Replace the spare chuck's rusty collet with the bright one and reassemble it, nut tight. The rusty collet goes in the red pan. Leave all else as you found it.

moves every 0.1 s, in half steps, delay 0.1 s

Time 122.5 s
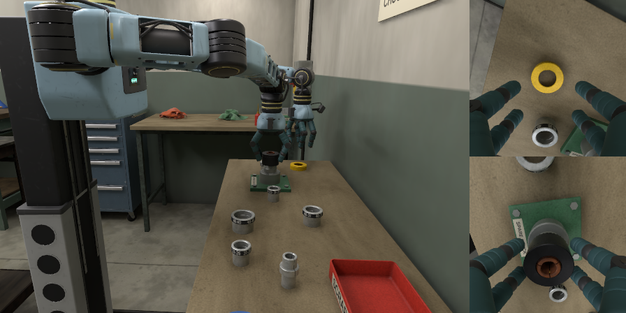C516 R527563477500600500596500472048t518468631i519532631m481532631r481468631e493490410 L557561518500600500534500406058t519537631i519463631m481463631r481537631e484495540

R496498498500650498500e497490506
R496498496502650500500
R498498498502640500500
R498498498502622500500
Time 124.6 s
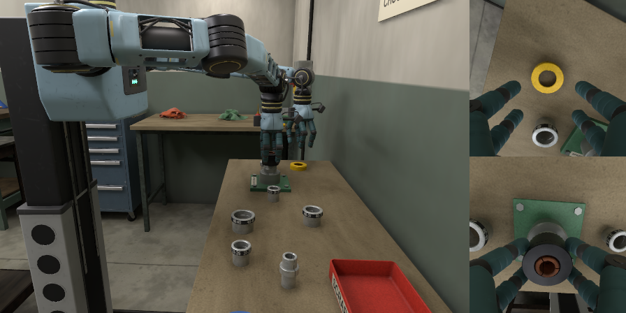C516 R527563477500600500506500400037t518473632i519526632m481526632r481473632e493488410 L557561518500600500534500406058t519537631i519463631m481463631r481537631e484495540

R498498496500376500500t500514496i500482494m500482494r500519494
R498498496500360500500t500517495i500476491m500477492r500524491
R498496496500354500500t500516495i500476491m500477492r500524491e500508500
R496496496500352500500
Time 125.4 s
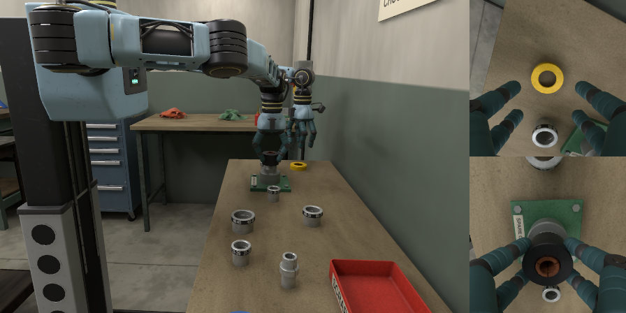C516 R527563477500600500600500504033t519475630i519525631m481524631r481476631e493490409 L557561518500600500534500406058t519537631i519463631m481463631r481537631e484495540

R496496496500352500500e498504502
R496496496500352500500
R496496496500350500500
R496496496498350500500
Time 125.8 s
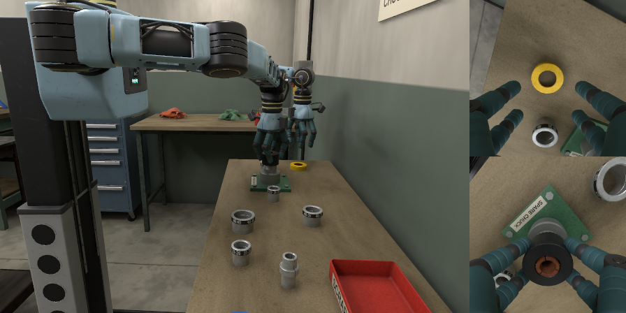C516 R527563477500600501563499578033t519475630i519525631m481524631r481476631e493490409 L557561518500600500534500406058t519537631i519463631m481463631r481537631e484495540

R496496496498350500500e497504508
R496496496498352500500
R496496496498352500500
R496496496498350500500
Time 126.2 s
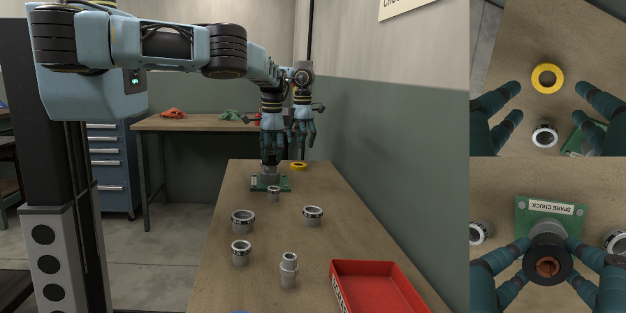C516 R527563477500600500482500598033t519475630i519525631m481524631r481476631e493491409 L557561518500600500534500406058t519537631i519463631m481463631r481537631e484495540

R495496494498350500500e496502504
R495498494500350500500
R495498494500352500500
R495498494500352500500
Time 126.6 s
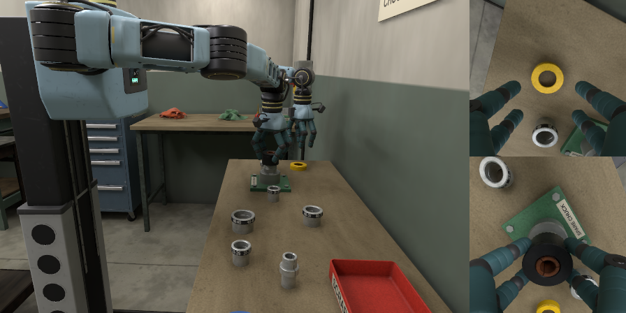C516 R527563477499600500414500551033t519475630i519525631m481524631r481476631e493492409 L557561518500600500534500406058t519537631i519463631m481463631r481537631e484495540

R495496494498352500500e496500504
R495496494498350498500
R497496494500354498500
R497498494500370500500
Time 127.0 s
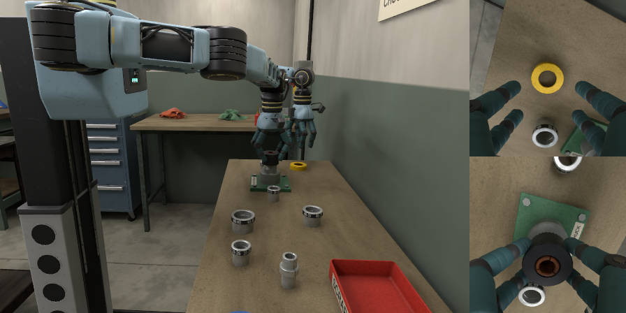C516 R527563477500600499405500469033t519475630i519524631m481524631r481476631e493492410 L557561518500600500534500406058t519537631i519463631m481463631r481537631e484495540

R497498494500394500500 L496496496
R498498496500432498500e498496502
hold
Ri501476491m501477491r501523492
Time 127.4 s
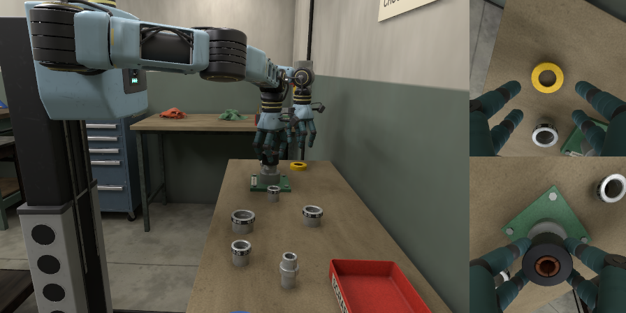C516 R527563477500600500437500422033t519475630i519525631m481524631r481476631e493493409 L557561518500600500534500406058t519537631i519463631m481463631r481537631e484495540

R498498496500498500500
hold
Rt499512497i501480493m501481494r501520494
Rt499510498i501483495m501485495r501516495
Rt499505499i501491498m501492498r501508498
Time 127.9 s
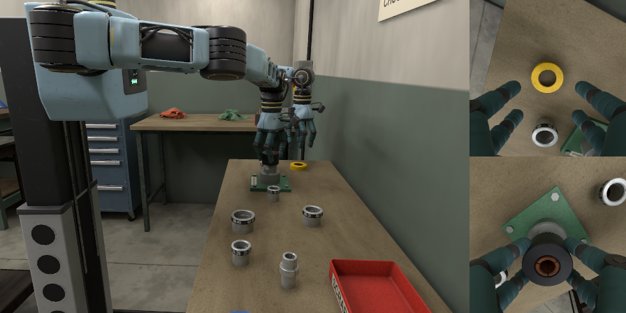C516 R527563477500600500439500421034t519475631i519525631m481524631r481475631e493492409 L557561518500600500534500406058t519537631i519463631m481463631r481537631e484495540

R498498496500502500500t500501500i500499500m500499500r500501500
R498498496500516500500t500498500i500502500m500502500r500498500
R498498496500536500500t500497500i500504500m500504500r500497500
R498498496500570500500t500495500i500506500m500507500r500495500
R498498496500604500500t500495500i500506500m500507500r500494500
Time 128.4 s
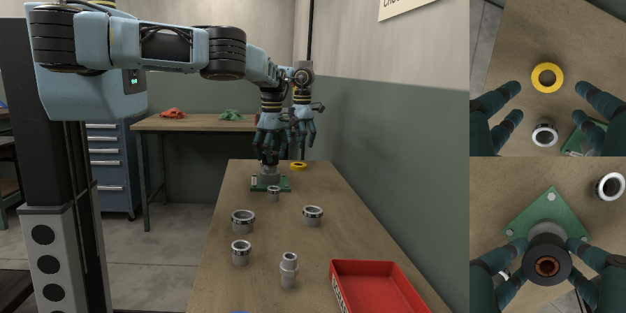C516 R527563477500600499430500429040t519471631i519528631m481527631r481472631e493492409 L557561518500600500534500406058t519537631i519463631m481463631r481537631e484495540

R498498496500630500500t500497500i500504500m500504500e499500506
R498498498500644498500r500498500
R498498498500650498500
R496498498502652498500e500494504
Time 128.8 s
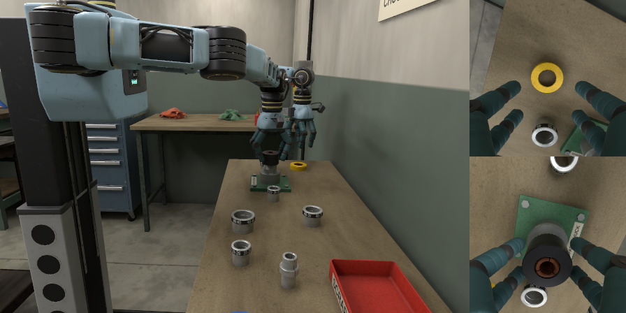C516 R527563477500600499400500493048t519468631i519532631m481532631r481467631e493492410 L557561518500600500534500406058t519537631i519463631m481463631r481537631e484495540

R496500496502652500500
R498498496502652500500
R498498496500652500500
R498498498500652500500e496498504
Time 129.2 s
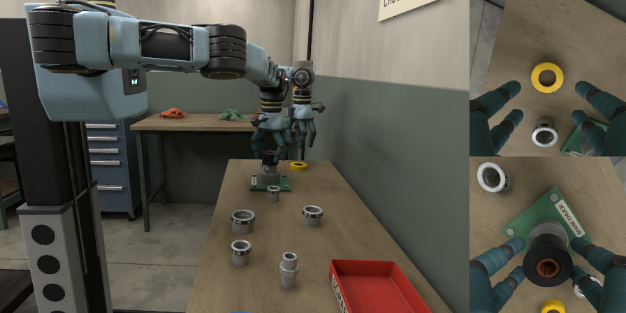C516 R527563477500600500431500572048t519468631i519532631m481532631r481467631e493492409 L557561518500600500534500406058t519537631i519463631m481463631r481537631e484495540

R498500498500650500500
R498498498502650500500
R498498498502650500500e498496500
R498498496502652500500
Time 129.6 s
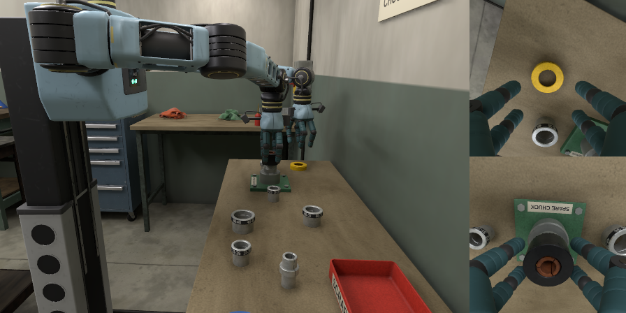C516 R527563477500600500510500599048t519468631i519532631m481532631r481467631e493491410 L557561518500600500534500406058t519537631i519463631m481463631r481537631e484495540

R498498496500652500500
R498500496500652500500e498496504
R498500496500652500500
R498498498500652498500
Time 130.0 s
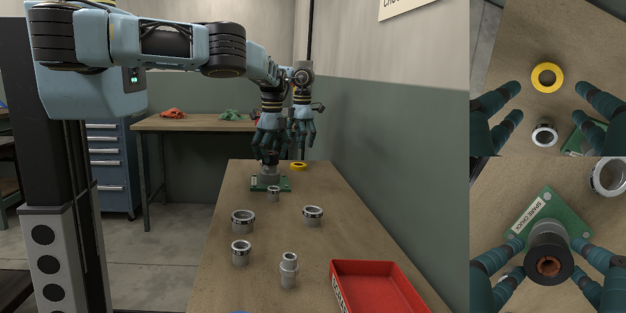C516 R527563477500600500583500556048t519468631i519532631m481532631r481467631e493491410 L557561518500600500534500406058t519537631i519463631m481463631r481537631e484495540

R496498498502650498500e500494504
R498498498502650498500
R498498496502650500500
R496498496502652500500e501492506
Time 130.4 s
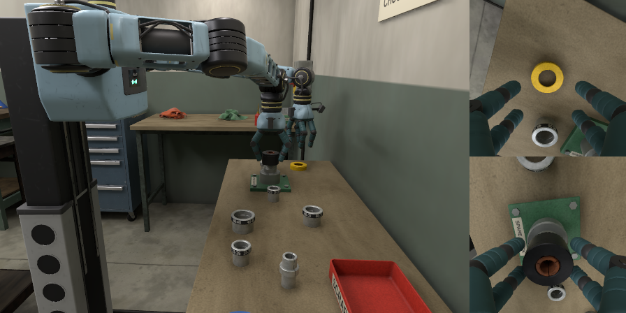C516 R527563477501600500596500473048t519468631i519532631m481532631r481467631e493489410 L557561518500600500534500406058t519537631i519463631m481463631r481537631e484495540

R496498496500652500500
R498498498500652500500
R498498498500640500500
R498498498500620500500e497496506
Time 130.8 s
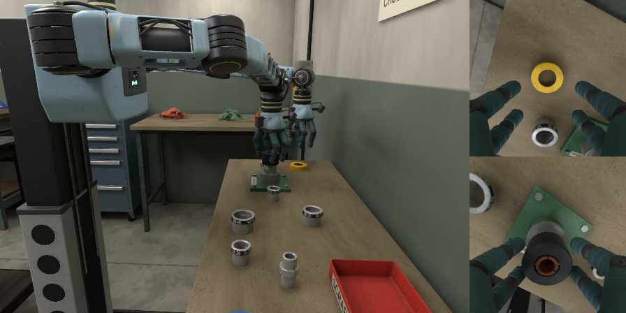C516 R527563477500600500542500409048t519468631i519532631m481532631r481467631e493488410 L557561518500600500534500406058t519537631i519463631m481463631r481537631e484496540

R496500496500588500500
hold
R498500496500522498500
R498498498
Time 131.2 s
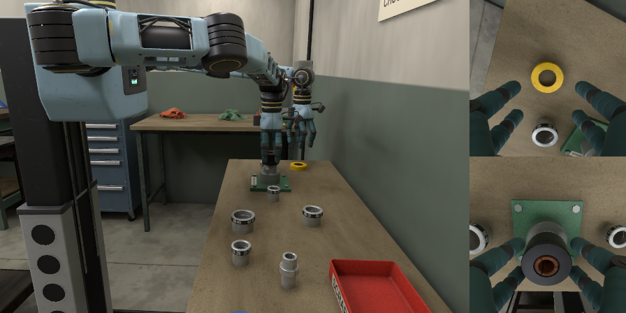C516 R527563477500600500495500400048t519468631i519532631m481532631r481467631e493487411 L557561518500600500534500406058t519537631i519463631m481463631r481537631e484495540

hold
hold
R498498496500498500500t500505500i500495500m500495500r500505500
R498498496500496500500
R498498496500492500500t500505500i500495500m500495500r500505500
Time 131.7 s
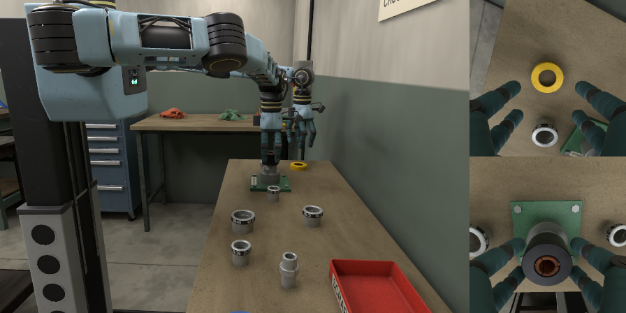C516 R527563477501600499494499400047t519469631i519532631m481531631r481468631e493487411 L557561518500600500534500406058t519537631i519463631m481463631r481537631e484495540

R498498498500484500500t499500500i500495500m500495500r500505500
R498498498500462500500i500495500m500495500r500505500
R496498496500436500500t500499500i500495500m500495500r500501500
R498498496500404500500t500504499i500494498m500495498r500506498
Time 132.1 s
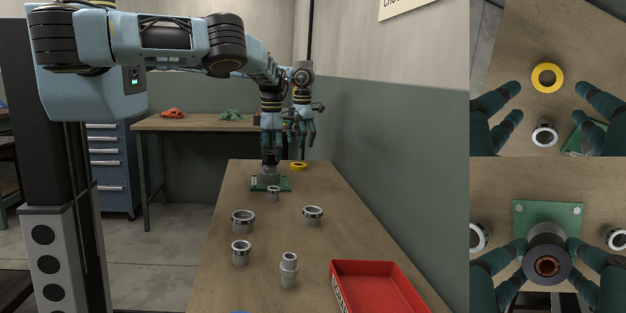C516 R527563477500600499503499400039t518471631i519526631m481526631r481473631e493487411 L557561518500600500534500406058t519537631i519463631m481463631r481537631e484495540

R498500498500376502500t500511497i500485495m500486495r500516495e498506502
R498500498500360502500t500517495i500476491m500478492r500525491
R498498498500354500500t500516495i500475491m500477492r500525491
R496498498500352500500t500515496
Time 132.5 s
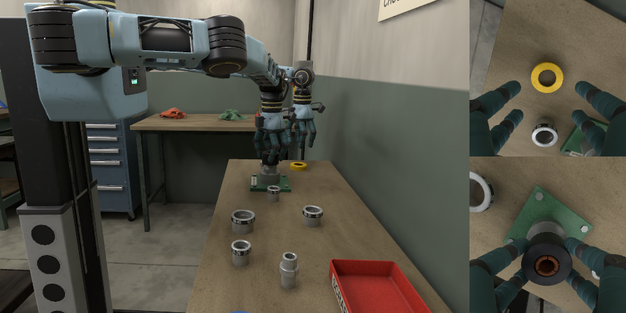C516 R527563477500600500561500421035t519474630i519525631m481523630r481475631e493488410 L557561518500600500534500406058t519537631i519463631m481463631r481537631e484495540

R496498498500350500500e500508502
R496498498500350502500
R496498498500350502500i500476491
R496498498500352502500e498506504
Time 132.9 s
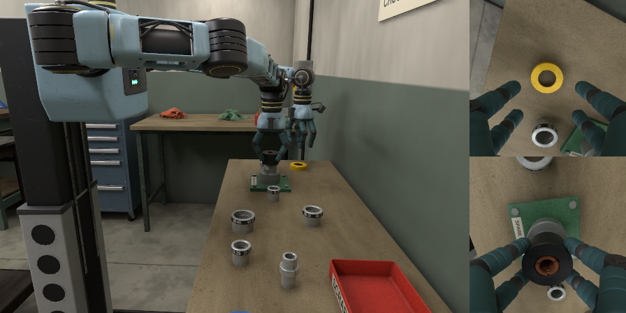C516 R527563477500600500600500494034t519475630i519525631m481523630r481475631e493489410 L557561518500600500534500406058t519537631i519463631m481463631r481537631e484496540

R496498496500352500500
R496498496500350500500
R494498497500350500500
R494498497498350500500e499508506
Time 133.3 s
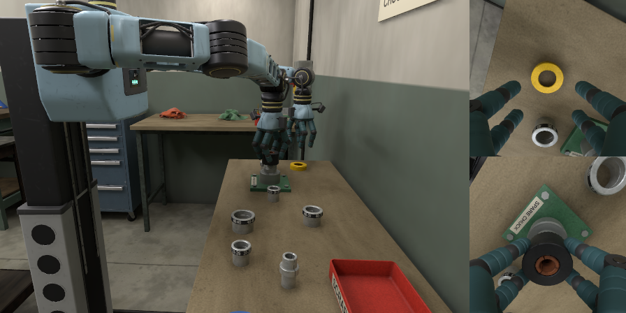C516 R527563477500600500570500571034t519475630i519525631m481523630r481476631e493490409 L557561518500600500534500406058t519537631i519463631m481463631r481537631e484495540

R494498497498352500500
R494498497498352500500
R493498495498350500500e499504508
R495498494498350500500
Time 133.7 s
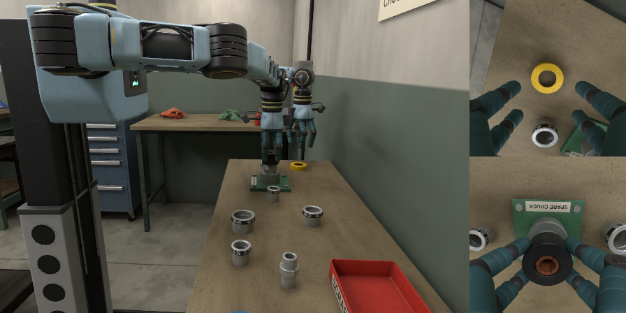C516 R527562477500600500492500600034t519475630i519525631m481523630r481475631e493491409 L557561518500600500534500406058t519537631i519463631m481463631r481537631e484496540

R495498494498350500500i500475491
R495498494498352500500e497504506
R495498494498352500500
R495498494498352500500
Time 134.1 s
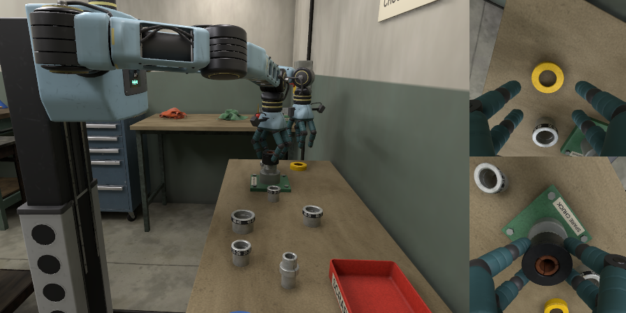C516 R527562477500600500419500559034t519475630i519524631m481523630r481475631e493492409 L557561518500600500534500406058t519537631i519463631m481463631r481537631e484496540

R497498494500350500500e498504504
R497498494500350500500
R497498494500354498500
R497498494500372498500
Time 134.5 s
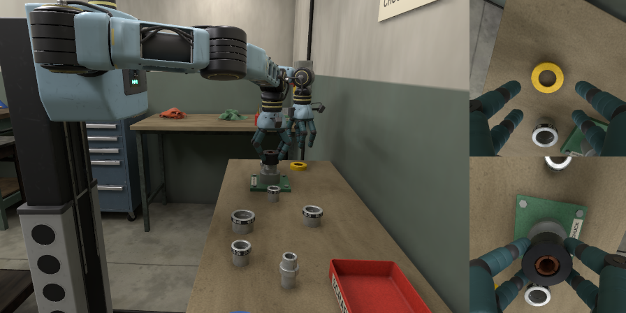C516 R527562477499600500402499478034t519475630i519524631m481523630r481475631e493492410 L557561518500600500534500406058t519537631i519463631m481463631r481537631e484495540

R497498494500394498500e500500502
R497498494500432500500
hold
hold
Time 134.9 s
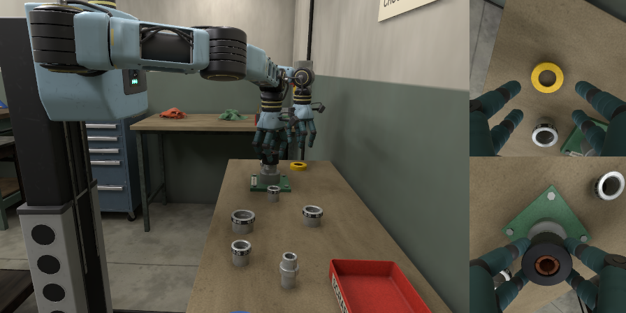C516 R527562477500600500436500423034t519475630i519524631m481523630r481475631e493492409 L557561518500600500534500406058t519537631i519463631m481463631r481537631e484495540

hold
hold
R500498496500502498500t499511497i501481493m501483494r501518494
R500498496500508498500t500504499i500493498m500494498r500506498
R500498496500528498500t500499500i500501500m500501500r500499500
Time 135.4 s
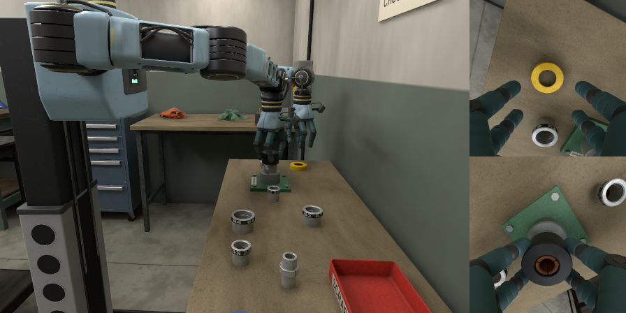C516 R527562477500600499440499420034t519475630i519524631m481523630r481475631e493492409 L557561518500600500534500406058t519537631i519463631m481463631r481537631e484495540

R500498496502552500500t500497500i500503500m500503500r500497500
R500498496502588500500t500496500i500505500m500504500r500496500
R498500496502618500500m500503500e501498506
R498500496500640500500t500499500m500502500r500498500
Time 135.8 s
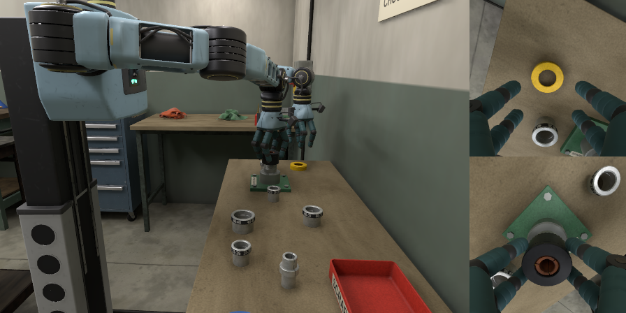C516 R527562477500600500422500438040t519471630i519528631m481527631r481472631e493493409 L557561518500600500534500406058t519537631i519463631m481463631r481537631e484495540

R496498498500648500500
R496496498500652500500
R498498498500652500500i500502500m500502500r500499500e496498504
R498498496500652500500t500499500m500503500r500498500
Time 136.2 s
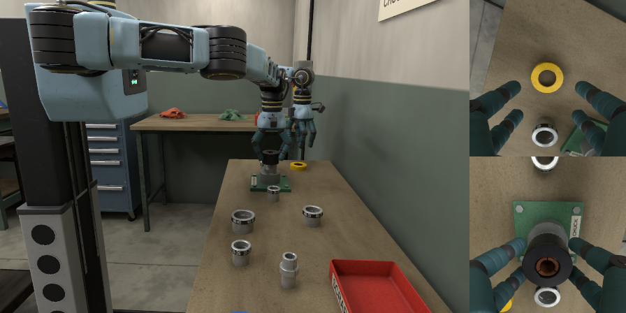C516 R527562477500600500401500514044t519470630i519530631m481529631r481470631e493492409 L557561518500600500534500406058t519537631i519463631m481463631r481537631e484495540

R498498498500650500500
R498498496500650500500t499498501e498494504
R498498498500650500500
R498498496502652498500
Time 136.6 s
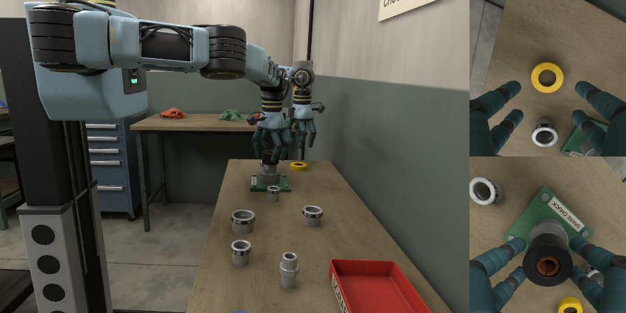C516 R527562477499600500447500585046t519469630i519532631m481531631r481469631e493492410 L557561518500600500534500406058t519537631i519463631m481463631r481537631e484495540

R498498498502652500500
R498500496502652500500e500496500
R498500496502648500500
R498498498500630500500
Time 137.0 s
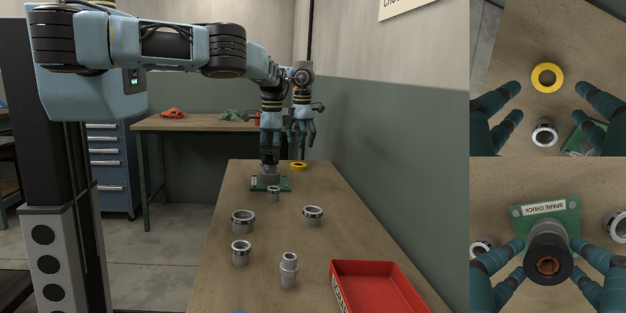C516 R527562477500600500531500595048t518468631i519532631m481531631r481468631e493491409 L557561518500600500534500406058t519537631i519463631m481463631r481537631e484495540

R496498498500606500500
R496498498500568500500
hold
hold
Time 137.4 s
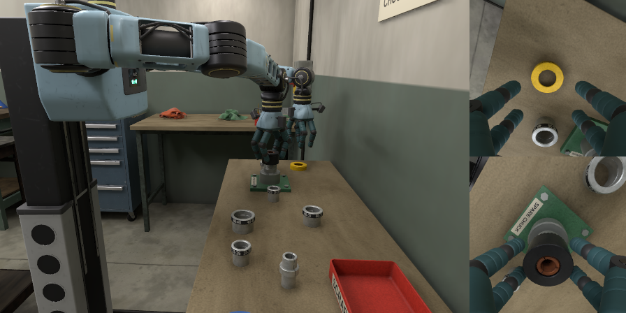C516 R527562477500600500582500557048t518468631i519532631m481531631r481468631e493490410 L557561518500600500534500406058t519537631i519463631m481463631r481537631e484495540

R498498496
hold
hold
Rt500505500i500495500m500496500r500505500
R498498496500498500500
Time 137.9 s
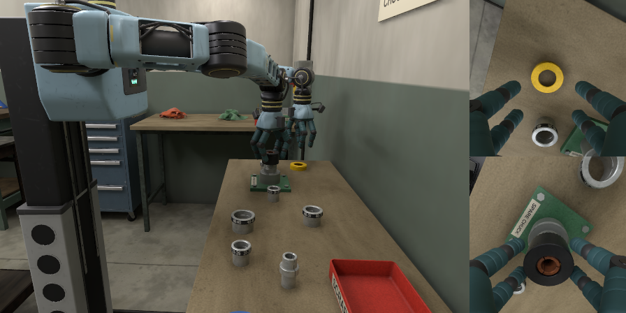C516 R527562477500600500585500553047t518468631i519532631m481531631r481468631e493490409 L557561518500600500534500406058t519537631i519463631m481463631r481537631e484495540

R498498496500494500500t500505500m500496500
R498498498500484500500t500505500i500495500m500496500r500504500
R498500498500462500500t500505500i500501500m500496500r500504500
R498500498500436500500t501500500i500501500m500501500r500504500e496498504
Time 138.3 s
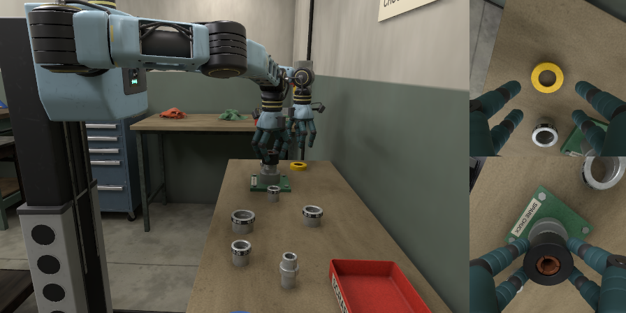C516 R527562477500600500582500557038t518474631i519528631m481527631r481473631e493490409 L557561518500600500534500406058t519537631i519463631m481463631r481537631e484495540

R498498496500404500500t500506498i500491498m500492498r500508498
R498498498500378500500t500511496i500480494m500483495r500516495
R498498498500360500500t500516495i500474492m500475492r500521493
R496498498500354500500i500475492m500476492r500522492e498506502
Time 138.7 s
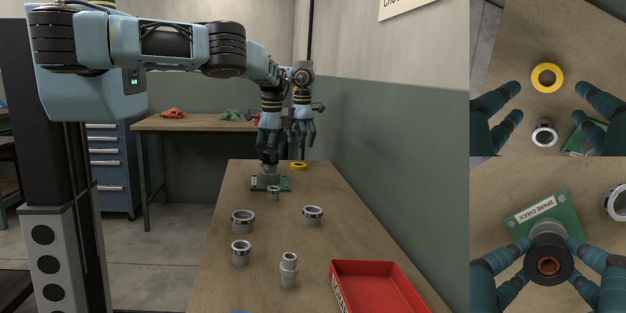C516 R527562477500600500540500592034t519476630i519526630m481525630r481476630e493490410 L557561518500600500534500406058t519537631i519463631m481463631r481537631e484495540

R496498496500352500500i500477492
R496498496500352500500
R496498496500352500500e498504502
R496498496500352500500
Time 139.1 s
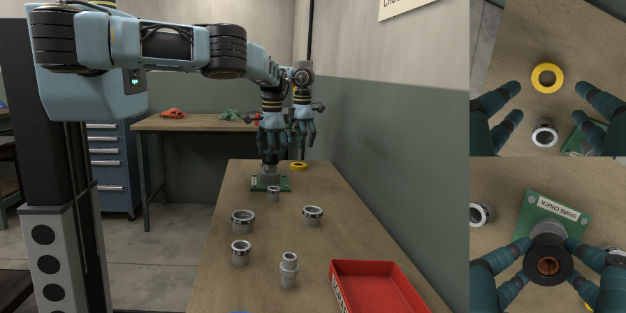C516 R527562477500600500458500591033t519476630i519525630m481525630r481476630e493491409 L557561518500600500534500406058t519537631i519463631m481463631r481537631e484495540

R496496496500352500500
R496496496498350500500e497500506
R496496496498350500500
R496494496500354500500
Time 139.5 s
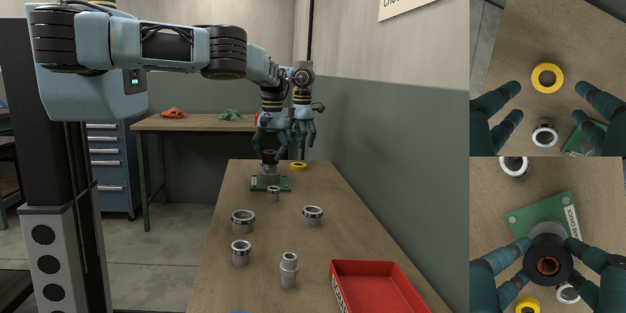C516 R527562477500600500404500528033t519476630i519525630m481525630r481476630e493492409 L557561518500600500534500406058t519537631i519463631m481463631r481537631e484495540

R496492496500372500500
R496488496500396500500
R496490496500432500500
hold
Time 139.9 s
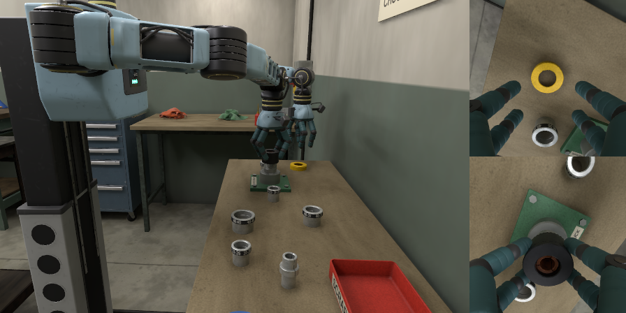C516 R527561477500600500409499458033t519476630i519525630m481524630r481476630e493492409 L557561518500600500534500406058t519537631i519463631m481463631r481537631e484495540

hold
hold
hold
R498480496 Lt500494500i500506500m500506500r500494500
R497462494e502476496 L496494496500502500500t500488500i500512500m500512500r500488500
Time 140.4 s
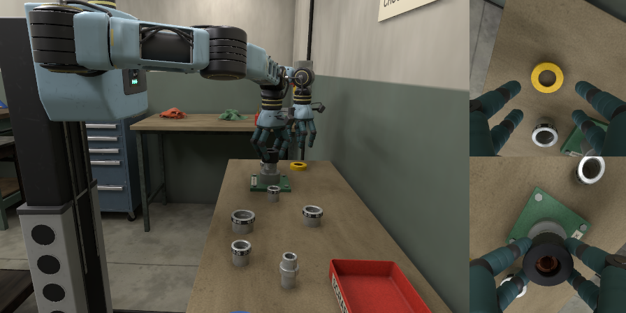C516 R527561477500600500413499450033t519476630i519525630m481524630r481476630e493492409 L557561518500600500534500406058t519537631i519463631m481463631r481537631e484495540

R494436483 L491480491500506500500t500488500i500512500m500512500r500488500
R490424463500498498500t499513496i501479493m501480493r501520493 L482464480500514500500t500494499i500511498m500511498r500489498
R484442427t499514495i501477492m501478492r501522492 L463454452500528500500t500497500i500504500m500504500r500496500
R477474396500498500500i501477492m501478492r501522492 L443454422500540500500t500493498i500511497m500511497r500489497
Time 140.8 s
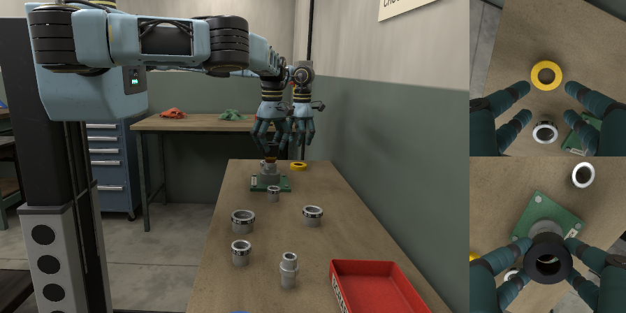C516 R526553475500600500414500450032t520476630i519525630m481524630r481476630e494487406 L556559517500600500531500405034t519525631i519475631m481475631r481525631e484494541

R472506372500498502500i501477492m501478492r501522492e512488370 L427460399500552500500t500484495i500522492m500522492r500478492
R471522364500496502500i501477492m501477492r501523492 L418468388500560502500t500497500i500505499m500505499r500495499
R469528365i501477492m501477492r501523492 L413474385500566502500t500506503i500491503m500491503r500509503
R470532367i501477492m501477492r501523492 L411478385500566502500
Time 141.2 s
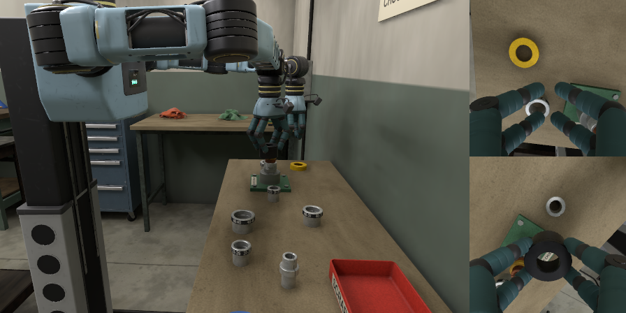C516 R523551457501600500414501448032t520477630i519525630m481524630r481476630e497484385 L546552503501600500505500400008t519514628i519490626m481490626r481510626e482492544

R470540370498498502500i502477492m502477492r502522492e475508382 L411488387500562502500
R473550376498496502500t498514496i502477492m502477492r502522492e471514395 L416498392498556502500
R478574404i502477492m502477492r502522492e476524424 L434514415498544502500
R483596435i502477492m502477492r502522492e483540458 L455528440498534502500
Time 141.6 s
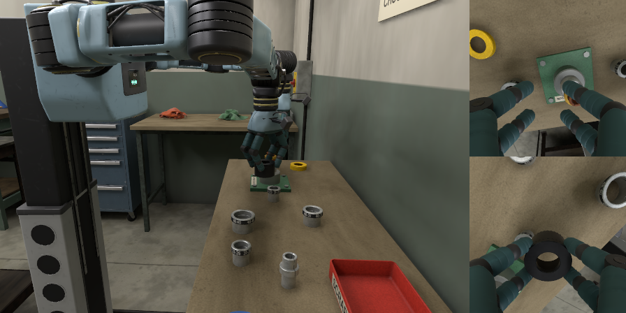C516 R518558436501600500415501447032t519477630i519525630m481524630r481476630e493485365 L532550484501600501470501405030t519523631i519477631m481477631r481523631e483491543

R490602467498498500500i502478492m502477492r502522492e495548490 L477526470
R495592488t499514496i502478492m502477492r502522492e501542506 L489516489
R496570498500498500500i502478492m502477492r502522492
R496546500i502478492m502477492r502522492
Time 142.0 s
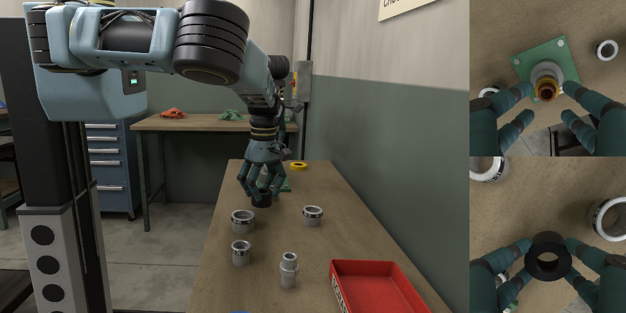C516 R516574427500600499416500446032t519477630i519525630m481525630r481476630e491492360 L527554477500600500456500410031t519523631i519476631m481476631r481524631e484493540

R498524498i502478492m502477492r502522492
Ri502478492m502477492r502522492
Ri502478492m502477492r502522492
Ri502478492m502477492r502522492
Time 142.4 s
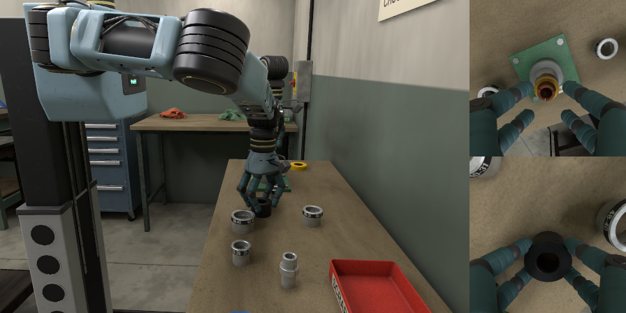C516 R516579427500600500416500445032t519476630i519524630m481524630r481476630e492494361 L526554477500600500456500410031t519523631i519476631m481476631r481524631e484493540

Ri502478492m502477492r502522492
Ri502478492m502477492r502522492
Ri502478492m502477492r502523492
Ri502478492m502477492r502523492
Ri502478492m502477492r502523492 L500500500
Ri502478492m502477492r502523492
Ri502478492m502477492r502523492
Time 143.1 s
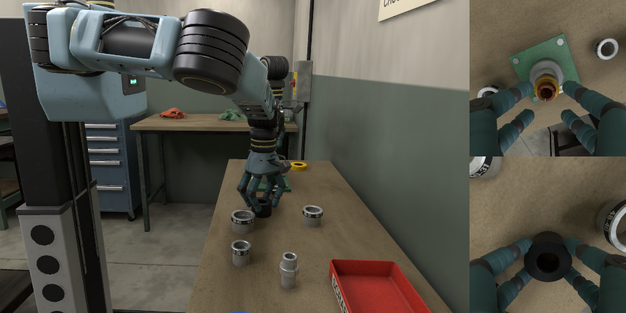C516 R517579427500600500416500445032t519476630i519524630m481524630r481476630e492494361 L527554477500600500456500410031t519523631i519476631m481476631r481524631e484493540

Ri502478492m502477492r502523492
Ri502478492m502477492r502523492 L500498500
Ri502478492m502477491r502523491
Ri502478492m502477491r502523491
R496510498t499507498i501489497m501488497r501512497 L500506500
Rt499500500i500501500m500500501r500500501 L500516500
Rt500498500i500502500m500502500r500498500 L498528498
R498508498500498500500t500496500i500504500m500504500r500496500 L498536498
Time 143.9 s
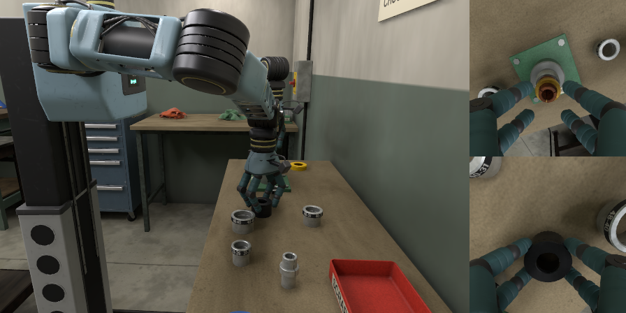C516 R516579427500600500416500445034t519475630i519525630m481525630r481475631e492494361 L527555477500600500456500410031t519523631i519476631m481476631r481524631e484494540

R498498500t500494500i500505500m500505500r500495500 L498536498
R496486500t500494500i500506500m500505500r500494500 L498530500
R496470500i500503500m500503500r500496500 L496520500
R496456500
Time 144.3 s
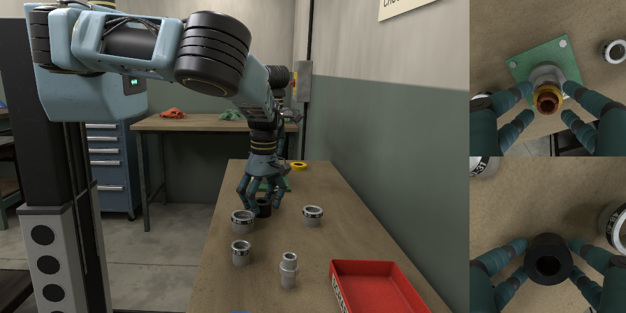C516 R516580427500600500417500445045t519469630i519531630m481531631r481470631e491495361 L527561477500600500456500410031t519523631i519476631m481476631r481524631e484496540

R498450500500502500500 L498504498
R498454498t500500501i500500501
R498466498
R498480498 L498500500
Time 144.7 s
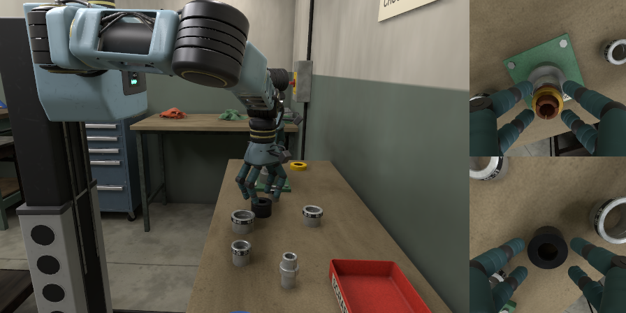C516 R516572427500600500416500445048t519468631i519532631m481532631r481468631e491491360 L527562477500600500456500410031t519523631i519476631m481476631r481524631e484497540

hold
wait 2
R498500500
hold
R498500502
